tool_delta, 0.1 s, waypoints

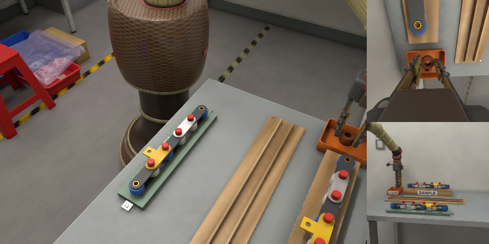R 432 621 558, -1 100 0, -84 -1 54, 36. Base. Camera 1481, -1 72 70, 100 1 0

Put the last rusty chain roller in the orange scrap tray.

R500493508501500500490 B500500500
